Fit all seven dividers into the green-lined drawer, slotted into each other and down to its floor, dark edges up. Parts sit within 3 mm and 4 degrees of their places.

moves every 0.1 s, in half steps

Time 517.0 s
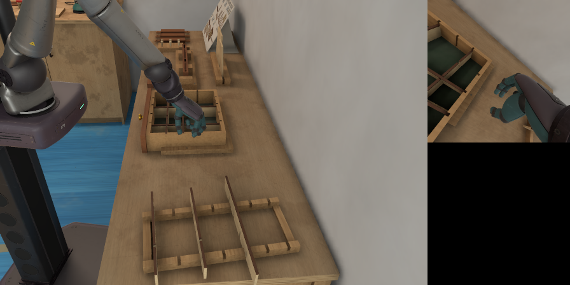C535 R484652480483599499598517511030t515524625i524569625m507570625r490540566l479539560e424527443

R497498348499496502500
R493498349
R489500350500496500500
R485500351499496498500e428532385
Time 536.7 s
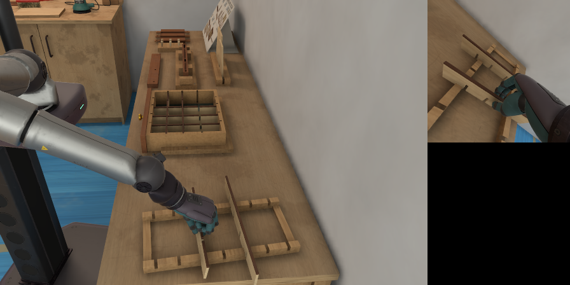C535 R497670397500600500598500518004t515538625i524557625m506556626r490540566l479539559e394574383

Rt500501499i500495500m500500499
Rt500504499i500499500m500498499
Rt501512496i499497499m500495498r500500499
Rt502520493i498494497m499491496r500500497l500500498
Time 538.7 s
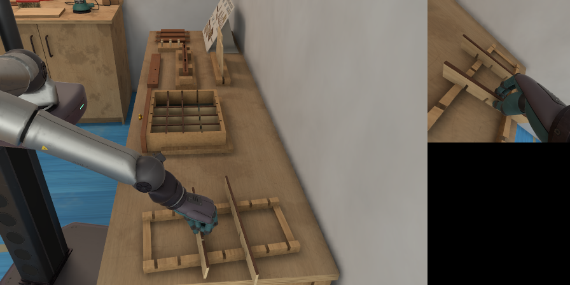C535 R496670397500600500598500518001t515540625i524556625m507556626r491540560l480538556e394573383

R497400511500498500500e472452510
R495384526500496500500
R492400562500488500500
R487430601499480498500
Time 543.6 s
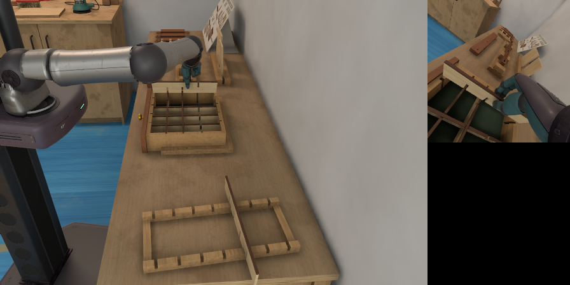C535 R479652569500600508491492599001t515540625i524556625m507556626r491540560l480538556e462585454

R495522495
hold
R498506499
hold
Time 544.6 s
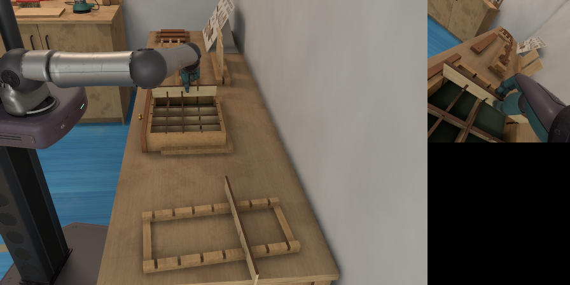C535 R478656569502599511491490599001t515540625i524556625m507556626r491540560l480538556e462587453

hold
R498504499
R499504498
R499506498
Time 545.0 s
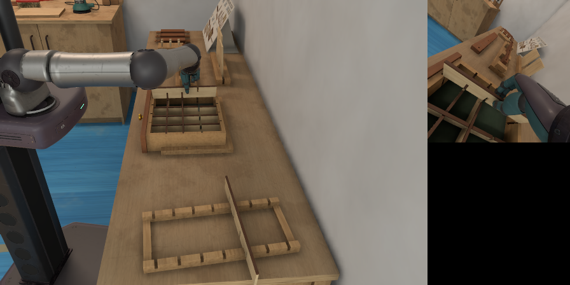C535 R478657569502599511491489599001t515540625i524556625m507556626r491540560l480538556e462587453

R499508498
R498510499
hold
hold
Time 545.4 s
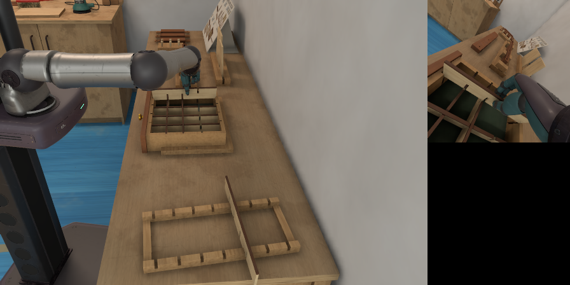C535 R478659569502599511491489599001t515540625i524556625m507556626r491540560l480538556e462588453

hold
hold
R498508499
R499518498
R499530498499500502500
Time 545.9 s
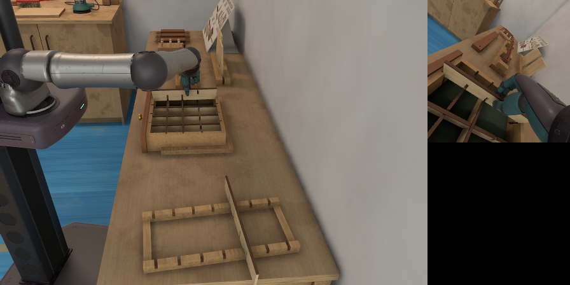C535 R478660569502599511491490599001t515540625i524556625m507556626r491540560l480538556e462589453

R499536498
R498538499
R498538499501500502500
R498534499e502532501
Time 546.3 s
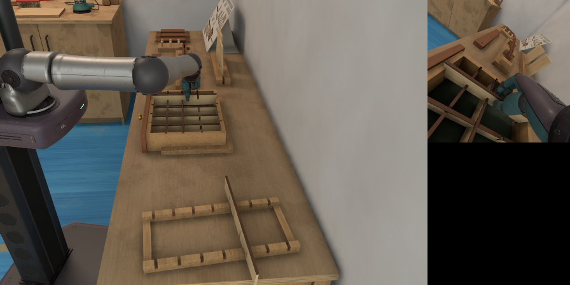C535 R478666569501599510491490599001t515540625i524556625m507556626r491540560l480538556e462592454

R498530499
R498522499
R498518499
R498512499
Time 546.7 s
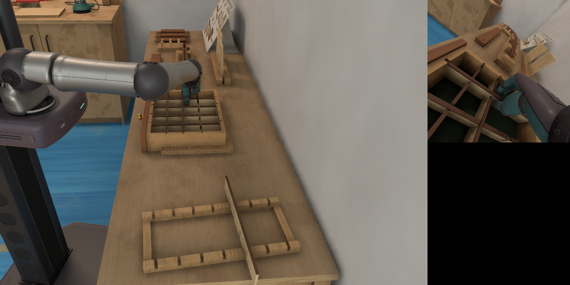C535 R478671569500599510491490599001t515540625i524556625m507556626r491540560l480538556e462596454

R498508499
hold
hold
Rt502516494i499493497m499492496l500499501
Rt500506498i500498499m500497499
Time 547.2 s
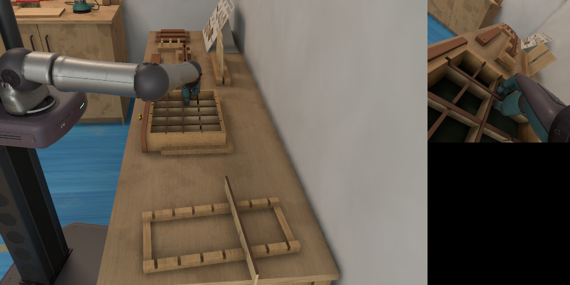C535 R478672569500599510491490599001t515540625i524556625m506556626r491540560l480537557e462597455

Rt500499500i500501500m500501500l500501500
Rt500497500i500503500m500503500l500501499
Rt500495500i500505500m500505500
Rt500483499i501516500m500515499r500500502l500500501
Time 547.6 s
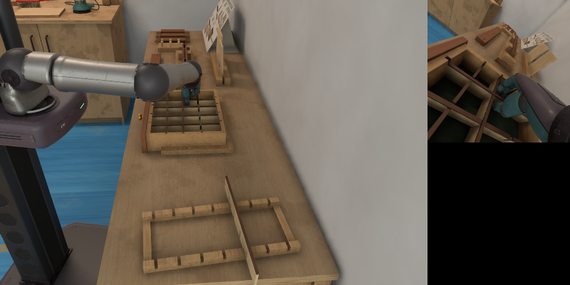C535 R478672569500599510491490599010t515535625i524560625m507560626r491540560l479538556e462597455

Rt500486499i501518500m500511499l500501503
Rt500491499i499516499
Rt500498500i498510499r500500502
Ri498505500
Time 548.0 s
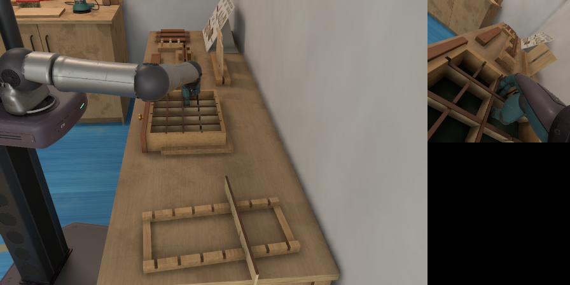C535 R478672569500599510491490599036t515523624i523579624m507570625r491540563l479539559e462597455

R499492498i500495501r500500502
R499472498i501490501r499500502
R501446496
R504416476500504500500r500500502
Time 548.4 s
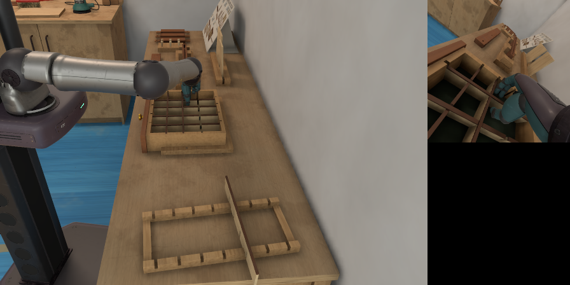C535 R479667568500599510491490599032t515524624i524570625m507570625r490540565l479539559e462595454

R510400452500508500500e487434450
R521416414498518501500e478438419
R527446385498524501500
R534474363498530501500
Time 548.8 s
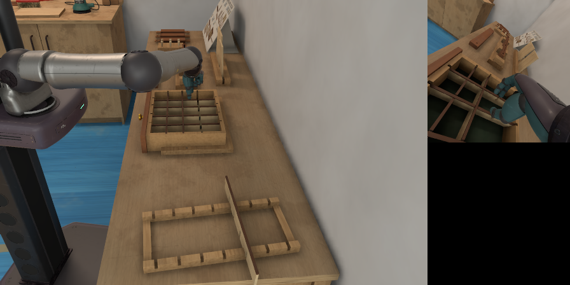C535 R482655555501600510500490600031t515524624i524570625m507570625r490540566l479539559e460585443

R538492353498534501500
R537498352496536501500e447460392
R537498352496538501500e440458398
R537498352496540501500e438464407
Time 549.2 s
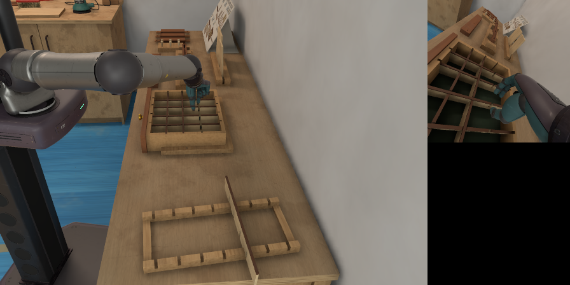C535 R488655532503600508520492598031t515524624i524570625m507570625r490540566l479539559e451578426

R539498351496540501500
R539498351498542501500
R537500352498542501500
R537500352499544502500
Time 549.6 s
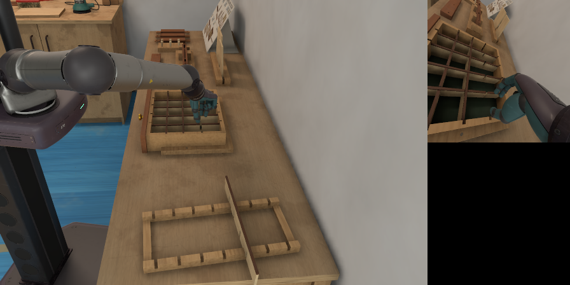C535 R495655508504600506542493591031t515524624i524570625m507570625r490540566l479539559e440572412

R538498353497544503500e431466444
R538498353497544503500e435470451
R540498353496544501500e437472457
R539500351497546503500e440474462
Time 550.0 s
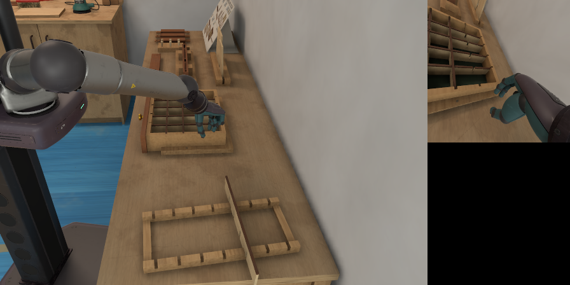C535 R501655485503600504563495578031t515524624i524570625m507570625r490540566l479539559e429567404

R539500351497544503500e446478467
R540498353499544502500e449482470
R540498353499544502500e454486475
R540498353498544501500e459492478
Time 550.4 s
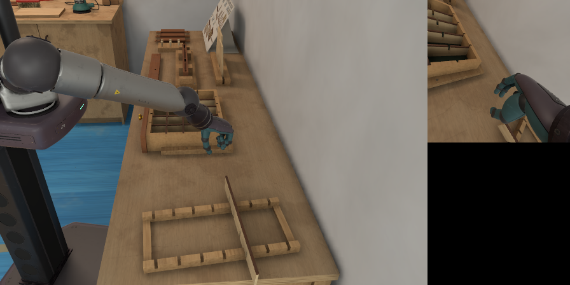C535 R507655461502600502580497560031t515524624i524570625m507570625r490540566l479539559e421564398

R540498353499542502500
R538500353499540502500
R538502353499540502500
R538506353497538503500
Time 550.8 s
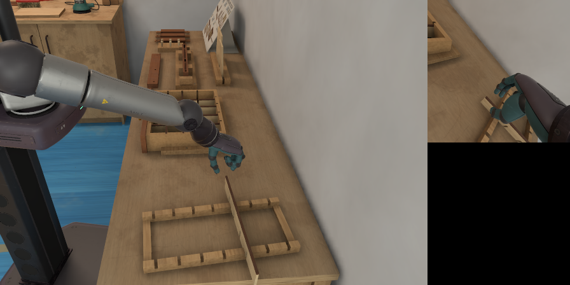C535 R514655438501600502591498541031t515524624i524570625m507570625r490540566l479539559e415564395

R538512353499536502500e489524482
R539518357498534501500e495538481
R536522362498530501500
R531522382498524501500
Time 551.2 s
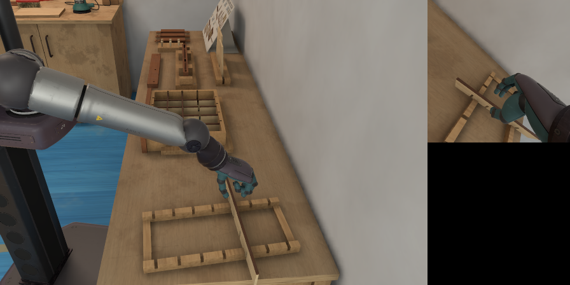C535 R520658415500600501597499523031t515524624i524570625m507570625r490540566l479539559e414569392

R523518407498516501500
R514512443
hold
R502500491500502500500
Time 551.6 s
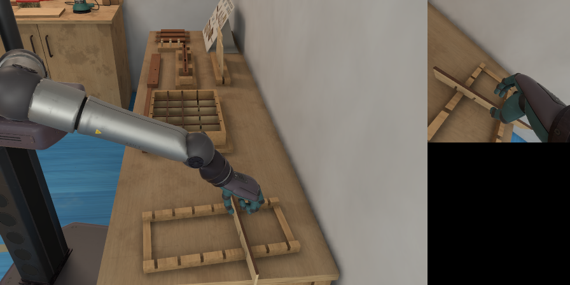C535 R522660405500600501598500518031t515524624i524570625m507570625r490540566l479539559e414574391

hold
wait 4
R499498504
hold
hold
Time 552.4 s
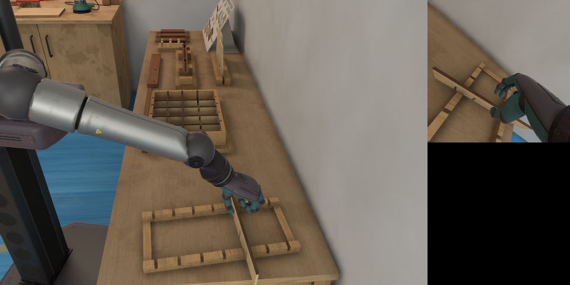C535 R523660405500600501598500518031t515524624i524570625m507570625r490540566l479539559e415574391

hold
hold
R499518502t500505500i500495500m500496500
R499538502
R499554502t500505500i500495500m500496500
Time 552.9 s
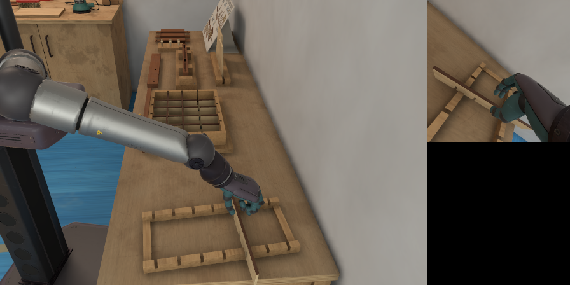C535 R523662406500600501598500518025t515527624i524566625m507567625r490540566l479539559e415575391

R501554502t500505500i500495500m500496500
R499542502t500504500i500495500m500496500
R499528502t500504500i500495500m500496500
Rt500505500i500495500m500496500
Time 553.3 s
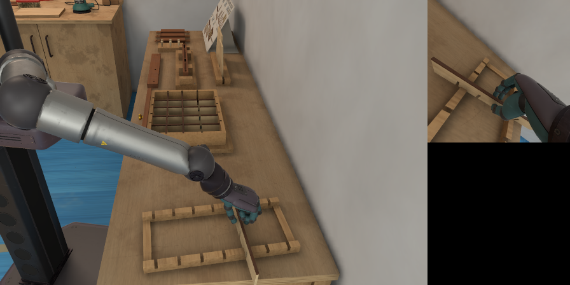C535 R523670406500600501598500518014t515532624i524560625m507562625r490540566l479539559e417579391

Ri500495500m500496500
Rt500505500i500495500m500496500
Rt500505500i500494500m500495500
Rt500505500i499494500m500495500
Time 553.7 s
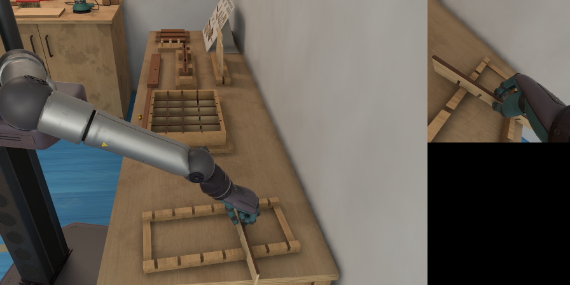C535 R523670406500600501598500518004t515537625i525555626m507557625r490540566l479539559e417579391

Rt500500499i499499499m500495500
Rt500500499i499500499m500497500
Rt501512497i499493498m499498499r500501499
Rt502520494i498490497m499496497r500500497l500500498
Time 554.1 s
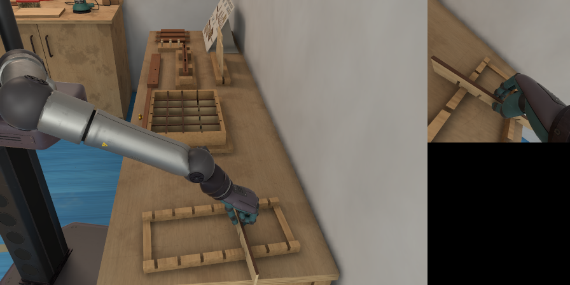C535 R523670406500600501598500518003t515536625i524554626m507554626r491540566l479539559e417579391

Rt502525491i497487495m499492495
Rt502523491i496486494r500500497l501500497
Rr500500497
Ri497490496l502498500
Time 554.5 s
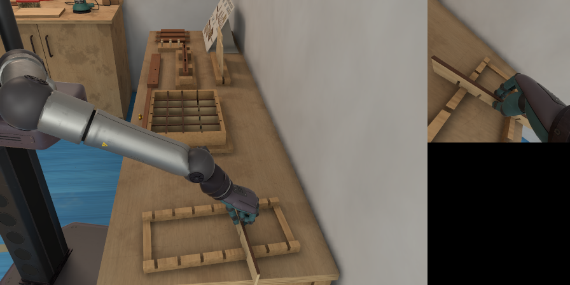C535 R523670406500600501598500518001t515538625i524553626m506554625r491540562l480539556e417579391

hold
hold
Rl501499502
hold
Rl501499502
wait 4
R498468501e491488498
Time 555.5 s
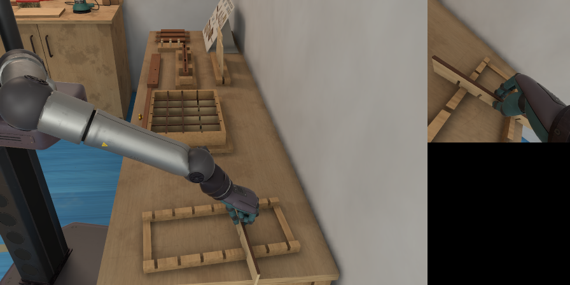C535 R523670406500600501598500518001t515539625i524554626m506554625r491540561l481536559e417579391

R499434502e485470500
R497396511498500501500e481444505
R493378529499500502500e484422517
R484396566498500509500e496408532
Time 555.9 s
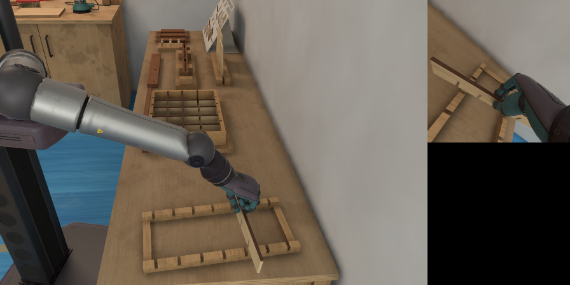C535 R523658407500600500598500518001t515539625i524554626m506555625r491540561l481536559e415572391

R478428603497502513500e515404550
R471462634498502515500
R469480647496502518500
R465488650498502515500
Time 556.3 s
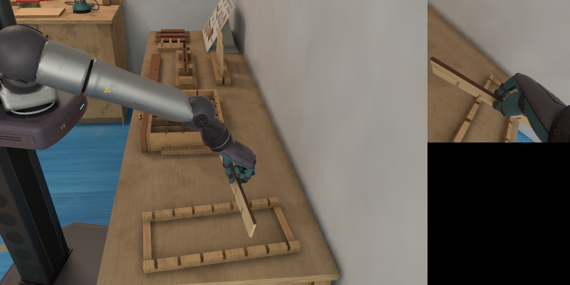C535 R519649425492600499598508517001t515539625i524554626m506555625r491540561l481536559e418557400

R466492652498502515500e545430583
R465494650499504513500e543440584
R465494650499504511500e541446586
R465494650498504509500e539450591
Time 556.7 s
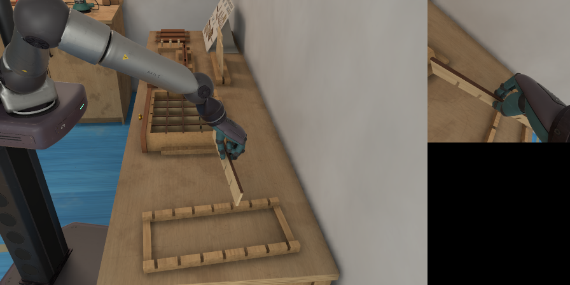C535 R513648449485599498598515515001t515539625i524554626m506555625r491540561l481536559e425546414

R463496650e537454594
R463498650e534458597
R463498650500502500500e531462599
R463498648501504498500e528466604
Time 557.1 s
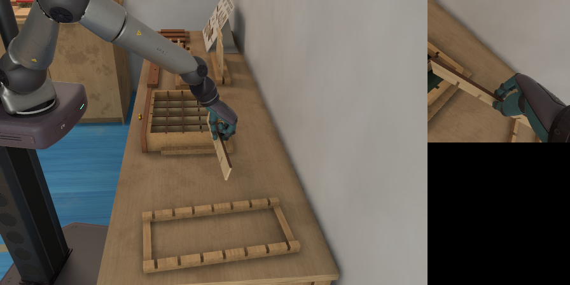C535 R508648473483598498597518514001t515539625i524554626m506555625r491540561l481536559e431539429

R463500648501504496500e524470607
R463502648502504493500e521474612
R461502649502504491500e520478613
R461502649503504487500e516484614
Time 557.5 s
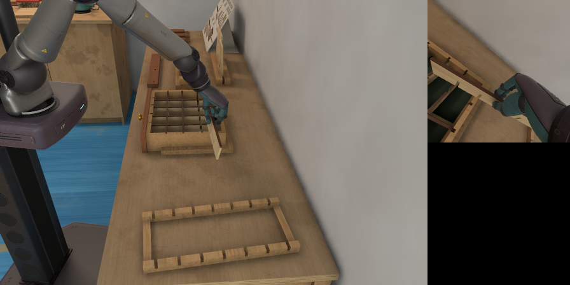C535 R503648497485599499598515512001t515539625i524554626m506555625r491540561l481536559e434534446

R461502649502504485500e513490612
R460506647502502483500e513500610
R460506647501502481500e514508608
R460506645503502481500e515516604
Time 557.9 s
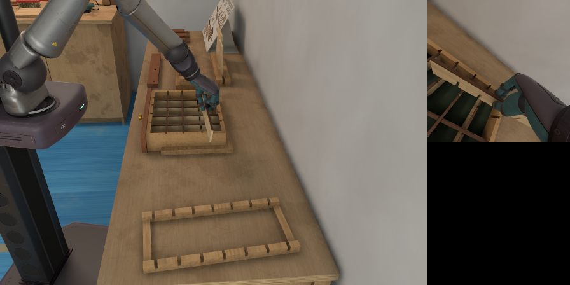C535 R497649520494600499599506511001t515539625i524554626m506555625r491540561l481536559e436533464

R463506640503504481500e516522599
R468504620504502482500e514524585
R474504596502502485500e510524568
R482502558e505516544
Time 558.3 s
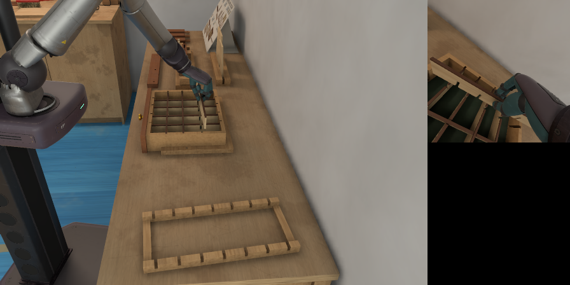C535 R493651541504600500599496509001t515539625i524554626m506555625r491540561l481536559e439537478

Re504510522
hold
hold
R498498499
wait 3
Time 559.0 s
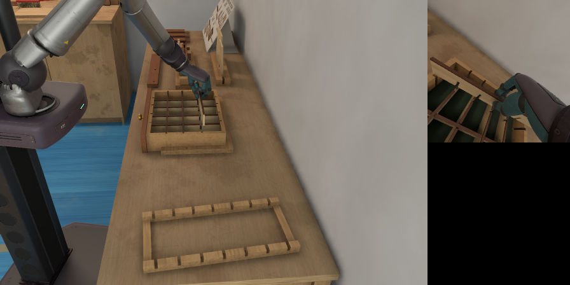C535 R492651545506600501599494509001t515539625i524554626m506555625r491540561l481536559e439538481

R497498497
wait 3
R497506497500504500500
R495516497499506498500
R495522497
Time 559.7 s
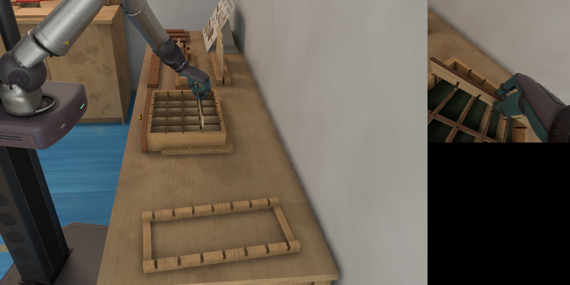C535 R492652544506600500600494507001t515539625i524554626m506555625r491540561l481536559e439538481

R496520499498504499500
hold
R498506499
hold
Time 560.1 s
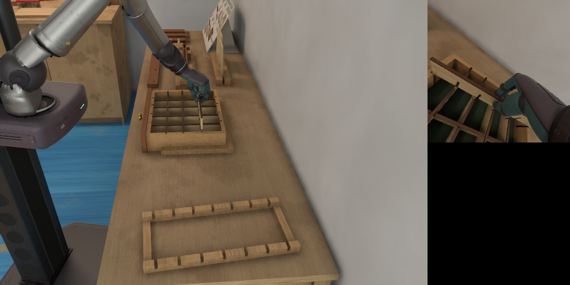C535 R491655544506600499600494506001t515539625i524554626m506555625r491540561l481536559e440540483

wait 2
R498498501
R498500501
R498502501
R498504501
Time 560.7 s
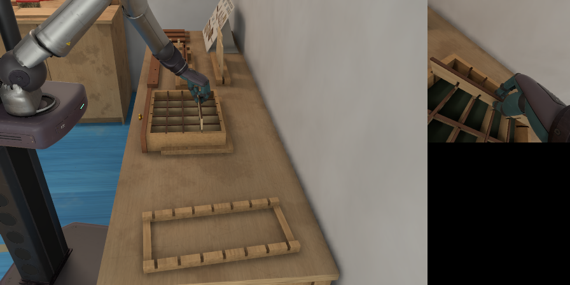C535 R491655545506600499600494506001t515539625i524554626m506555625r491540561l481536559e441540483

R498508501
R498512499
R498512499
R499512498
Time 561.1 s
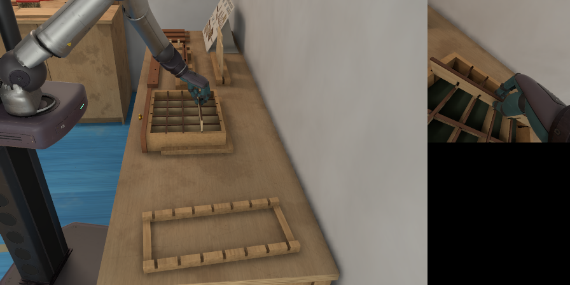C535 R491657545506600499600494506001t515539625i524554626m506555625r491540561l481536559e441541484

R498510499
R498512499
hold
hold
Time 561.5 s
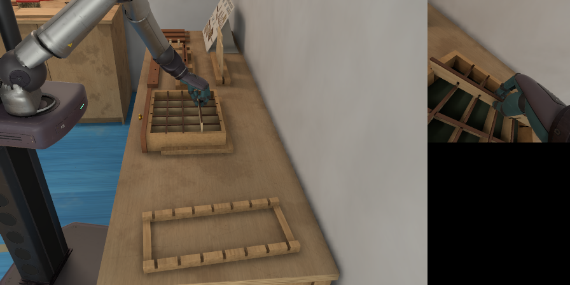C535 R491659545506600499600494506001t515539625i524554626m506555625r491540561l481536559e442543485

hold
hold
R498508499502500501500
R499518498
R499528496
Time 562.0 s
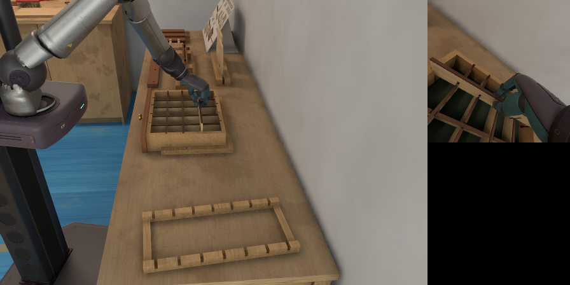C535 R491660545506600500600494506001t515539625i524554626m506555625r491540561l481536559e443543485

R499534496502500501500
R498534499
R498534499
R498532499
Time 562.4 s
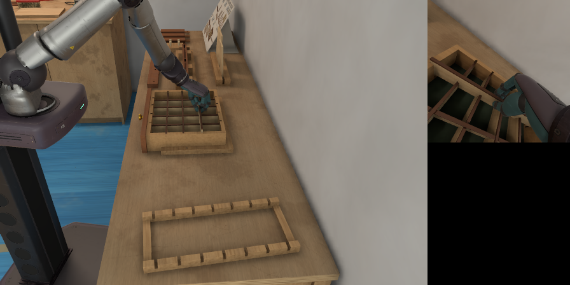C535 R492666545505600501600495506001t515539625i524554626m506555625r491540561l481536559e445547486

R498528499
R498522499
R498516499
R498510499
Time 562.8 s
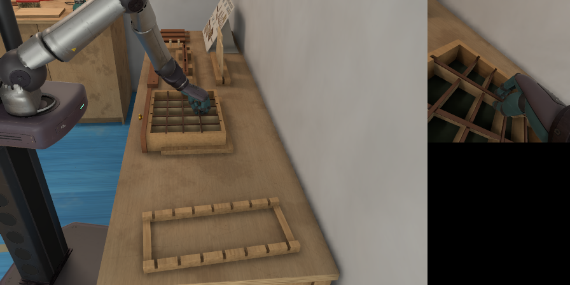C535 R491670545505600501600495506001t515539625i524554626m506555625r491540561l481536559e447550487

R498508499
hold
hold
hold
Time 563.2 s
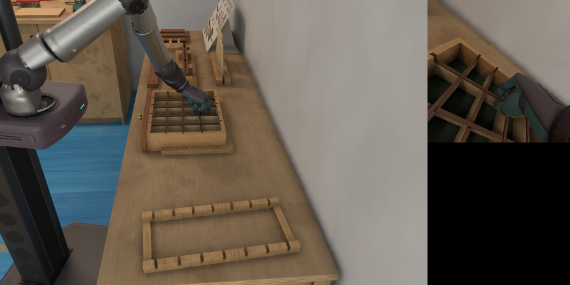C535 R491671545505600501600495506001t515539625i524554626m506555625r491540561l481536559e447551488

hold
Rt501511496i499495498m500495498l500499501
Rt500499500i500499500m500499500l500501500
Rt500498500i500502500m500502500l500501500
Rt500496500i500504500m500504500
R498498499t500491499i500510499m500510499r500500501
Rt500487500i499516499m500515500r500500502l500501500
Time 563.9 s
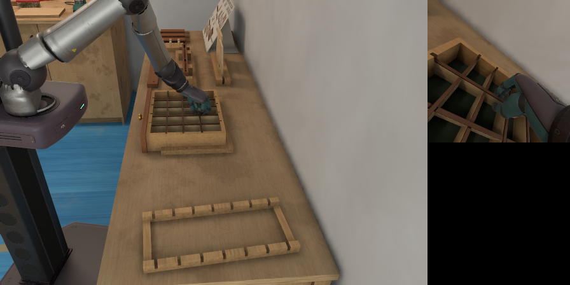C535 R491671545505600501600495506011t515534625i524559626m507560625r491540561l480536559e447551488

Rt500490500i499512499m500510500r499501503
Ri499505500m500504500r499500503
Rl500501500
Ri500499500r500500502
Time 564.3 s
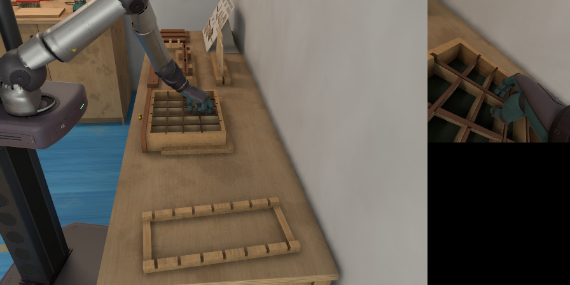C535 R491671545505600501600495506031t515524625i523570626m507570625r490540565l479538559e447551488

R499486498l500501500
R498462499
R496428499l500501501
R491394498
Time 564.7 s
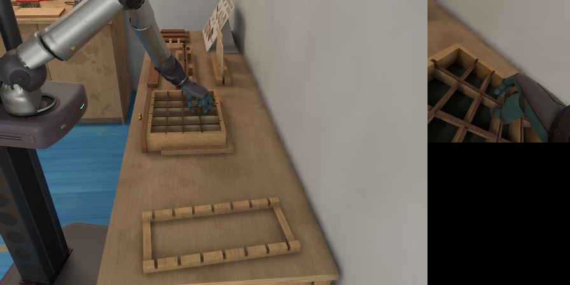C535 R491665545505600501600495506031t515524625i523569625m507570625r490540566l479539559e446548487

R482372496e444418461
R470362496e435414457
R460374496
R460396496
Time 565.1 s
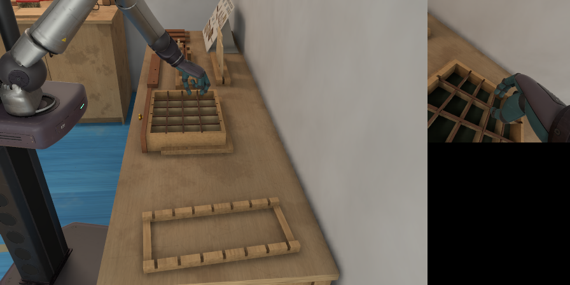C535 R487645544505600501600495506031t515524625i523569625m507570625r490540566l479539560e436534480

R466428497
hold
R489482499
hold
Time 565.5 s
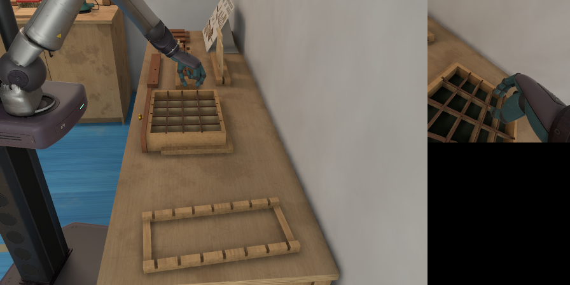C535 R484638544505600501600495506031t515524625i523569625m507570625r490540566l479539560e430529478

hold
hold
hold
hold
